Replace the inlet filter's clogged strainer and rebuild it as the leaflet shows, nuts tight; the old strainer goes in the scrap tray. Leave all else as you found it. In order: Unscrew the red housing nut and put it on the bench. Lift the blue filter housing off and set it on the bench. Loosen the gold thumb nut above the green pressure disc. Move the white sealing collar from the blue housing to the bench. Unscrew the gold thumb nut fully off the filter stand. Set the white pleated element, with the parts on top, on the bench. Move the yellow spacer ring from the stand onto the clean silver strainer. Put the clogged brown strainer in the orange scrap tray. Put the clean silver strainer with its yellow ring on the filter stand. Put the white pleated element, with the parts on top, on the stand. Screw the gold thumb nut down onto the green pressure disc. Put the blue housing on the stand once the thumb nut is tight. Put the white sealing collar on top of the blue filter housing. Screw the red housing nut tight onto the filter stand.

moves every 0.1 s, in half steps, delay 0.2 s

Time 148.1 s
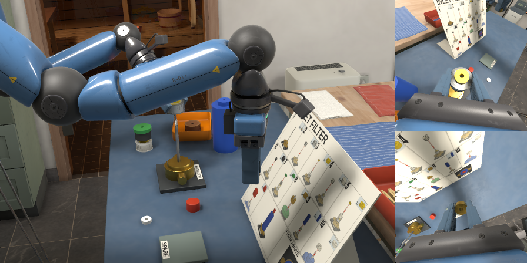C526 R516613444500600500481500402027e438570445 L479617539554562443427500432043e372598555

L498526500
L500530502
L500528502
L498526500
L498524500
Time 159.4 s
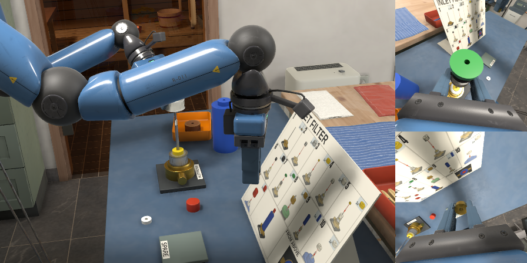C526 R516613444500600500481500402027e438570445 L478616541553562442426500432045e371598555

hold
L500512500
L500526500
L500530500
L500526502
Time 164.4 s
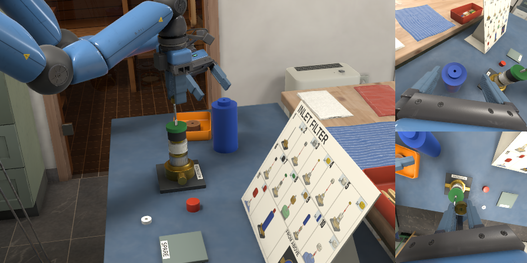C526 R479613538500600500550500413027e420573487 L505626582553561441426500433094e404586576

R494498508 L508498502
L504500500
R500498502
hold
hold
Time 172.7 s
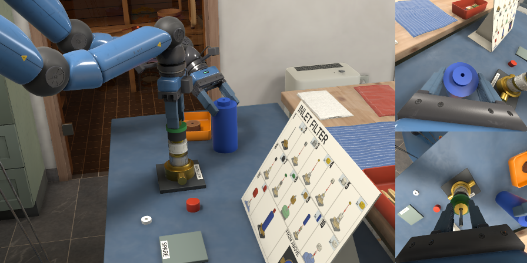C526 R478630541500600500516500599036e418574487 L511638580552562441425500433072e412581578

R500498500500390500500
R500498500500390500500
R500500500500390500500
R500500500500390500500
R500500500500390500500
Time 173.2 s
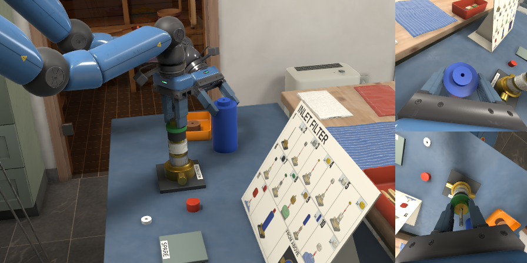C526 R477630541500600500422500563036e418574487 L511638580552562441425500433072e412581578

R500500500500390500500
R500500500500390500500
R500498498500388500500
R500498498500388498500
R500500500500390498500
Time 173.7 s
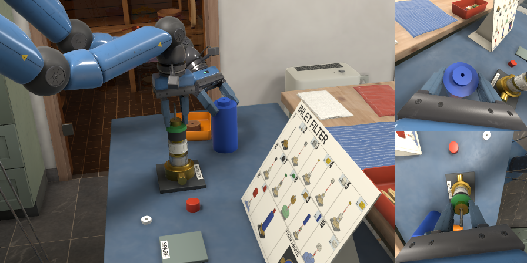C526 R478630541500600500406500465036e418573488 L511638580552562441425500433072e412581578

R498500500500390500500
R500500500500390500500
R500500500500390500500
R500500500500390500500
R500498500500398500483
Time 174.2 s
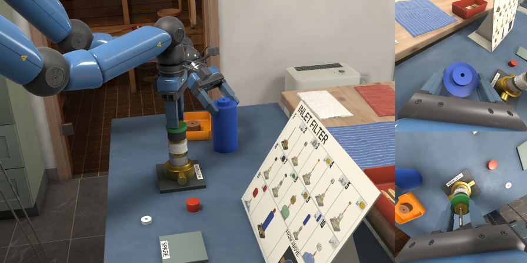C526 R478630541500600500484500401036e418574487 L511638580552562441425500433072e412581578

R500498500500440500500
R500500500500492500500
R498500500500548500500
R500502500500590500500
R500502500500608500500
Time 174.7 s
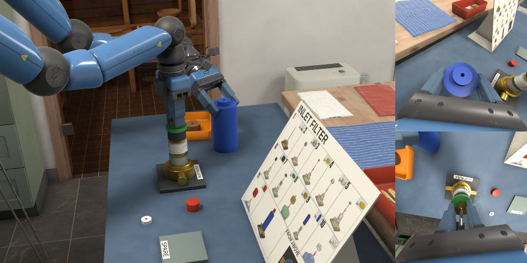C526 R478630541500600500548500412027e418573487 L511638580552562441425500433072e412581578

R500502500500610500500
R500502500500610500500
R500502500500612500500
R500502500500612500500
R500504500500610500500
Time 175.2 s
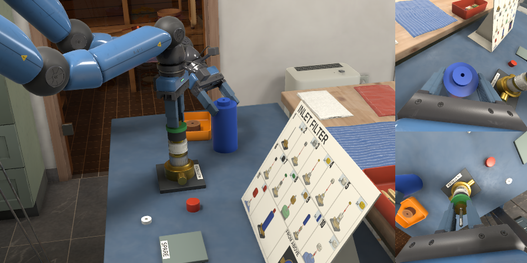C526 R478630541500600500456500410027e418573487 L511638580553562441425500433072e412581578

R500504500500610500500
R500506500500610500500
R500506500500610500500
R500506500500610500500
R500508500500610500500
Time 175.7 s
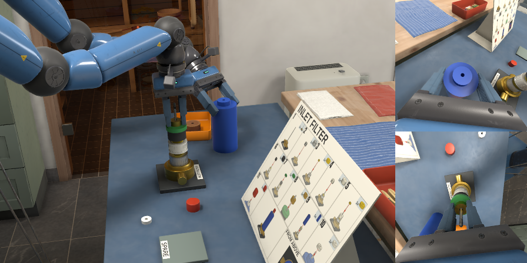C526 R477630541500600500400500494027e418573487 L511638580553562441425500433072e412581578

R500508500500612500500
R500510500500612500500
R500510500500610500500
R500510500500610500500
R500512500500610500500
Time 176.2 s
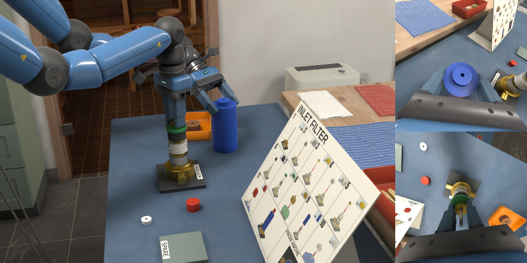C526 R477630541500600500445500584027e418573488 L511638580553562441425500433072e412581578

R500512500500610500500
R500514500500602500500
R500514500500564500500
R500514500500524500500
hold
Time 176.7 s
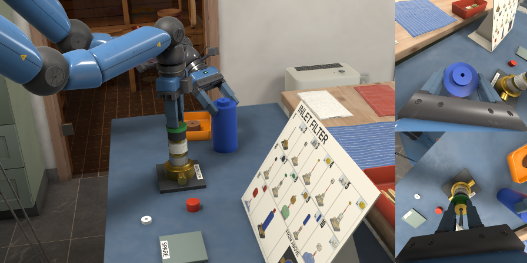C526 R477630541500600500542500591027e418573488 L511638579553562441425500433072e412581578

hold
R500514500500542500500
R500514500500588500500
R500514500500604500500
R500514498500596500500
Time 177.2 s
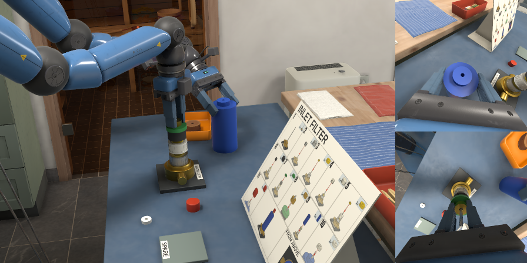C526 R477630541500600500562500578027e418573488 L511638579553562441425500433072e412581578

R500514498500560500500
R500512498500522500500
hold
hold
R500512500500532500500
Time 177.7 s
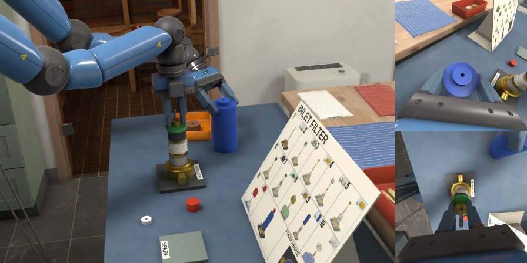C526 R477630541500600500597500523027e418573488 L511638580553562441425500433072e412581578

R500512500500566500500
R500512500500578500500
R500512498500574500500
R500512498500546500500
hold
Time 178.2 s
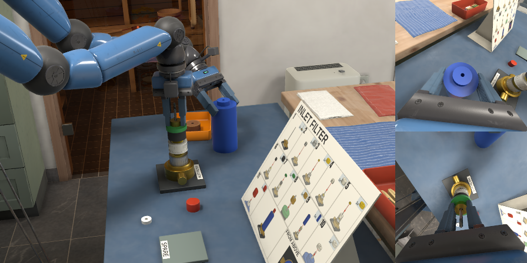C526 R477630541500600500599500484027e419573488 L511638579553562441425500433072e412581578

R500512498500502500500
hold
hold
R500506500
R500500498500498500510
hold
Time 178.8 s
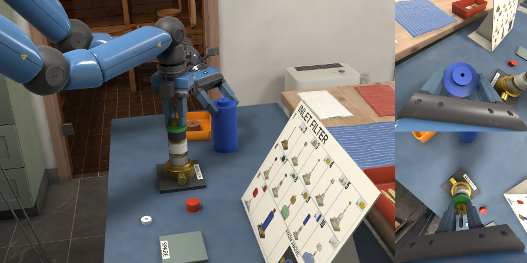C526 R478630541500600500593500464027e419573488 L511638580553562441425500433072e412581578

hold
R500498500
R500498500500494500500
R500500500500460500500
R500500500500424500500
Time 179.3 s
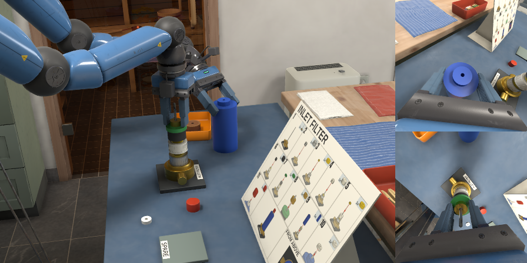C526 R478630541500600500594500465037e418573487 L511638580552562441425500433072e412581578

R500500500500408500500
R498500500500404500500
R498500500500404500500
R500500500500404500500
R500500500500404500500
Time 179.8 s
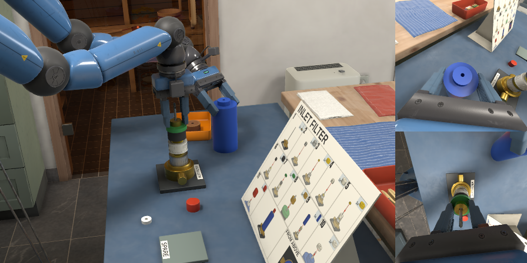C526 R477630541500600500593500538037e418573488 L511638580552562441425500433072e412581578

R500500498500404500500
R500502498500406500500
R500500500500412500500
R500500500500444500500
hold
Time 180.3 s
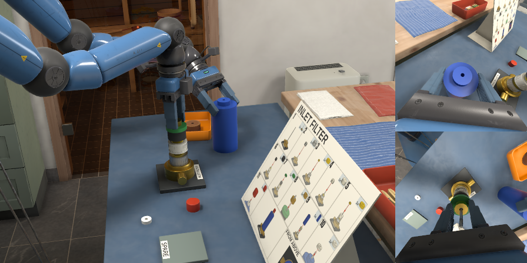C526 R478630541500600500528500596037e418574487 L511638580552562441425500433072e412581578

hold
R500500500500500500483
hold
hold
hold
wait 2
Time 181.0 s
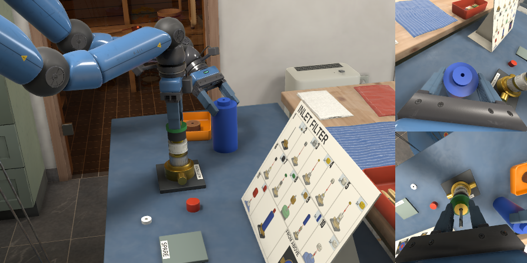C526 R478630541500600500512500599033e418574487 L511638580553562441425500433072e412581578

hold
R498504500500506500500
R498510500500518500500
R498510500500540500500
R500510500500560500500
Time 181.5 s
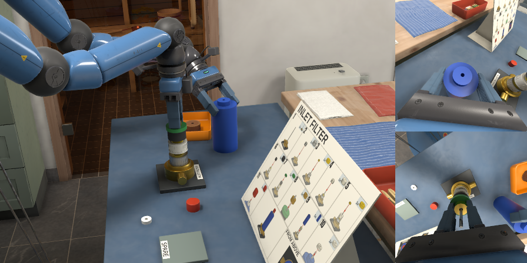C526 R478630541500600500516500599028e418574487 L511638580553562441425500433072e412581578

R500510500500570500500
R500510500500568500500
R500510500500542500500
hold
hold
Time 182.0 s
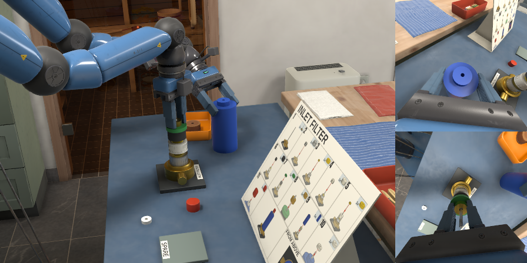C526 R478630541500600500564500577028e418573488 L511638579553562441425500433072e412581578

R500510500500542500500
R500510500500578500500
R500510500500558500500
R500510500500522500500
hold
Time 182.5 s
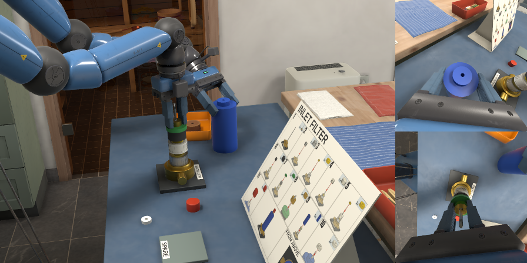C526 R478630541500600500587500549028e418573488 L511638579553562441425500433072e412581578

hold
R500510500500534500500
R500510500500566500500
R500510500500578500500
R500510500500574500500
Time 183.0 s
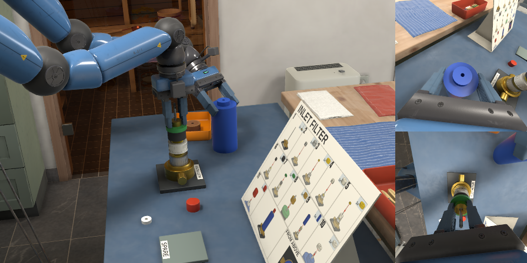C526 R478630541500600500596500529028e418573488 L511638579553562441425500433072e412581578

R500510500500548500500
hold
hold
hold
R500510500500544500500
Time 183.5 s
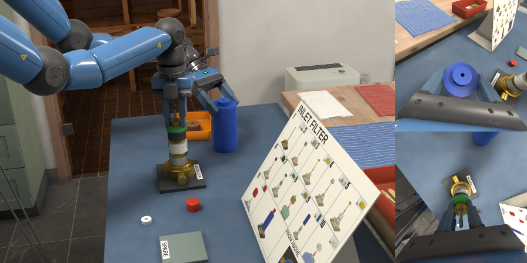C526 R477630541500600500599500487028e418573488 L511638580553562441425500433072e412581578

R500510500500582500500
R500510500500560500500
R500510500500522500500
hold
hold
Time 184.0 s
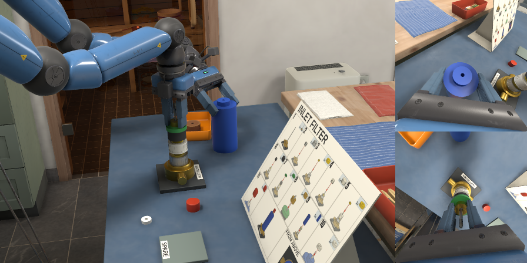C526 R477631541500600500587500451028e418573488 L511638580553562441425500433072e412581578

R500504500
R500498500500500500510
R500496500500500500509
hold
hold
hold
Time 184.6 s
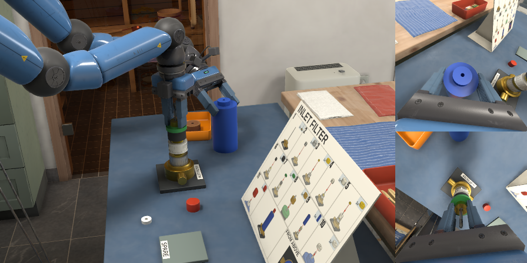C526 R477631541500600500587500450028e418574487 L511638580552562441425500433072e412581578

hold
R500500500500494500500
R500500500500458500500
R500500500500418500500
R500500500500398500500
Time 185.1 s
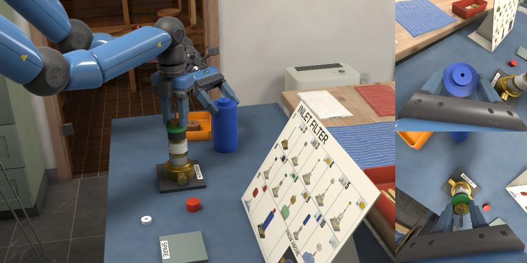C526 R478630541500600500588500452037e418573487 L511638580553562441425500433072e412581578

R500500500500396500500
R498500500500396500500
R498500500500396500500
R500500500500396500500
R500500500500396500500
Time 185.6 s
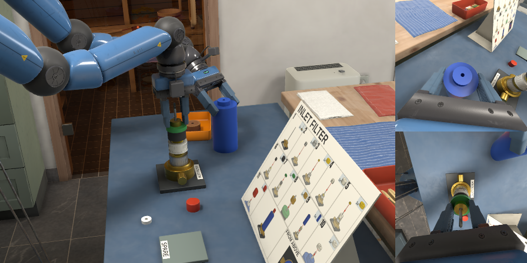C526 R478630541500600500593500538037e418574488 L511638580553562441425500433072e412581578

R500500498500396500500
R500500498500402500500
R500500500500440500500
R500500500500480500500
hold
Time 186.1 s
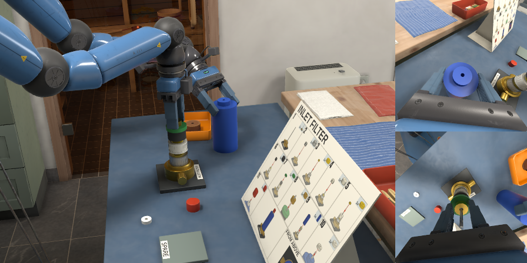C526 R478630541500600500521500598037e418574487 L511638580553562441425500433072e412581578

R500500500500500500482
hold
hold
hold
hold
hold
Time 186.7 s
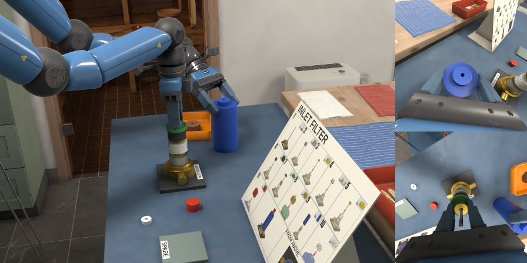C526 R478630541500600500512500599028e418574487 L511638580553562441425500433072e412581578

hold
R500504500500506500500
R500510500500518500500
R500510500500540500500
R500510500500560500500
R500510500500570500500
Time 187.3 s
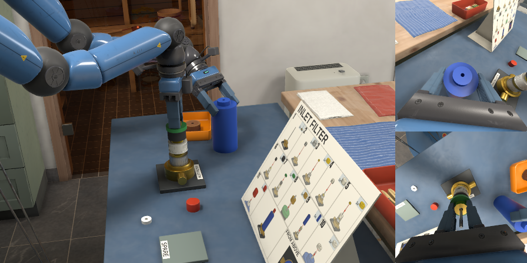C526 R478630541500600500518500598027e418573487 L511638580553562441425500433072e412581578

R500510500500568500500
R500510500500542500500
hold
R500510500500504500500
hold
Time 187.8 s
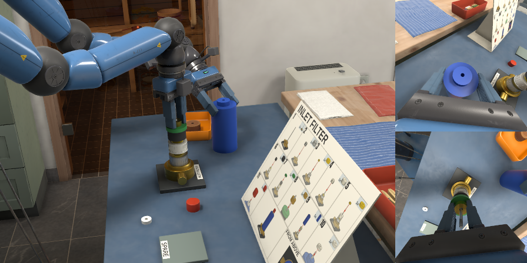C526 R478630541500600500565500576027e418573488 L511638579552562441425500433072e412581578

hold
R500510500500532500500
R500510500500566500500
R500510500500580500500
R500510500500574500500
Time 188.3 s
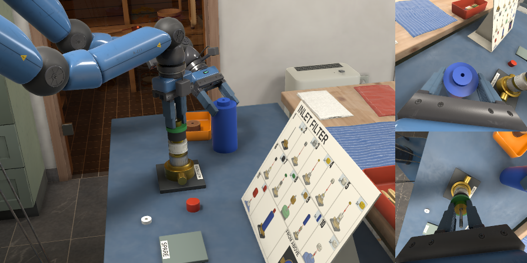C526 R478630541500600500573500568027e418573488 L511638579552562441425500433072e412581578

R500510500500546500500
R500510500500518500500
hold
hold
R500510500500534500500
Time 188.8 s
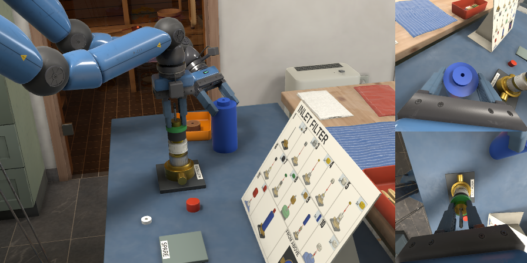C526 R478630541500600500597500525027e418573488 L511638579553562441425500433072e412581578

R500510500500566500500
R500510500500578500500
R500510500500574500500
R500510500500548500500
hold
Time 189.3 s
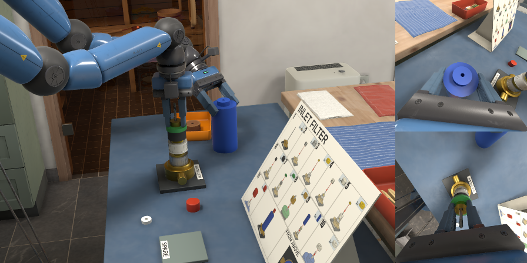C526 R477630541500600500599500486027e418573488 L511638580553562441425500433072e412581578

hold
hold
R500504500
R500498500500500500510
R500496500
hold
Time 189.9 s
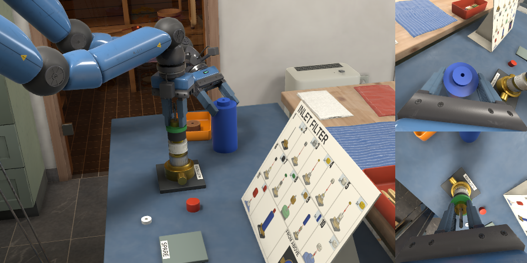C526 R477630541500600500594500466027e418573488 L511638580552562441425500433072e412581578

hold
hold
hold
R500500500500494500500
R500500500500462500500
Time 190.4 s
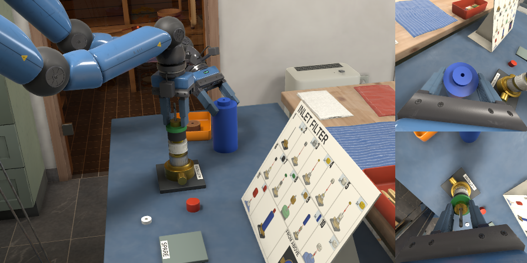C526 R478630541500600500594500466037e418573488 L511638580553562441425500433072e412581578

R500500500500424500500
R498502500500408500500
R498502500500406500500
R500500500500406500500
R500498500500404500500
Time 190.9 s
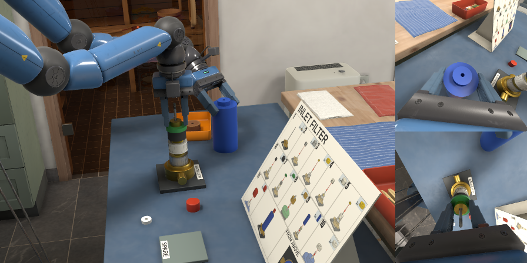C526 R478630541500600500599500512037e418574487 L511638580553562441425500433072e412581578

R500500498500406500500
R500500498500406500500
R500500500500406500500
R500500500500412500500
R500500500500444500500
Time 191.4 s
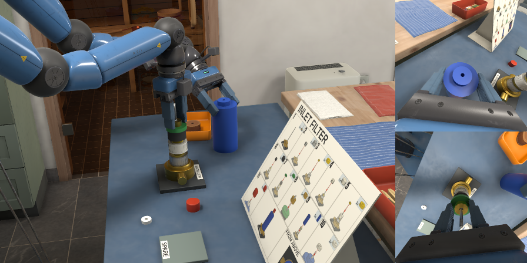C526 R478630541500600500552500585037e418574487 L511638580553562441425500433072e412581578

hold
hold
R500500500500500500482
hold
hold
R498498500
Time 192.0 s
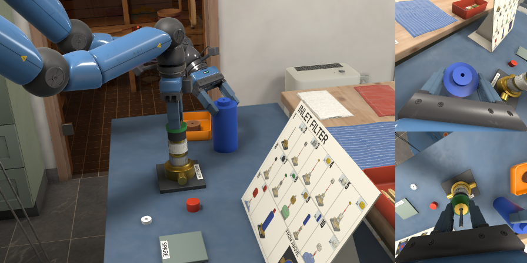C526 R478630541500600500512500599037e418574487 L511638580553562441425500433072e412581578

hold
hold
R498500500
R498504500500506500500
R498510500500518500500
R498510500500540500500
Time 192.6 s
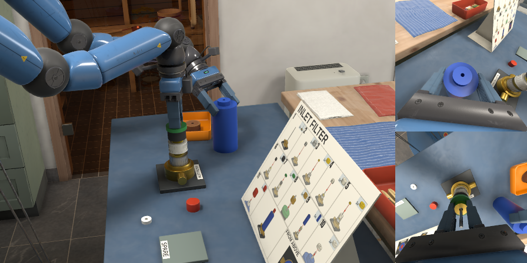C526 R478630541500600500512500599027e418574487 L511638580552562441425500433072e412581578

R498510500500560500500
R498510500500570502500
R498510500500568502500
R500510500500542500500
R500510500500516500500
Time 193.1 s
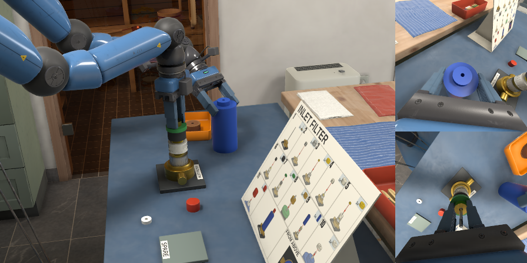C526 R478630541500600500551500586027e418573487 L511638579552562441425500433072e412581578

hold
hold
R498510500500520500500
R498510500500534500500
R500510500500526502500
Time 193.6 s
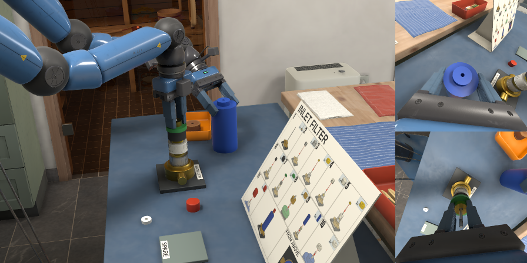C526 R478630541500600500565500576027e418573487 L511638579553562441425500433072e412581578

hold
hold
R500504500
R500498500500506500519
R500496500
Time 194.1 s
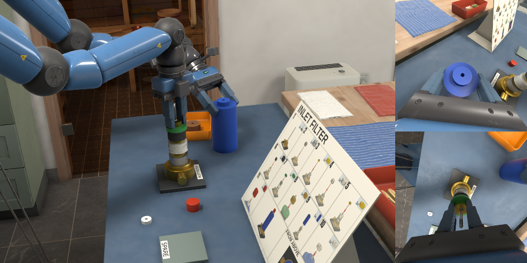C526 R478631541500600500576500565026e418573488 L511638579553562441425500433072e412581578

hold
hold
hold
hold
R498498500
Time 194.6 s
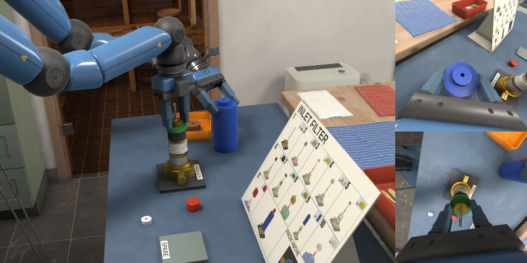C526 R478630541500600500577500564045e418574487 L511638580553561441425500433072e412581578

R498484500
R500464500500500500509
R500440500
R500424498500498500500 L500498500
R502430494500494500500 L498484498
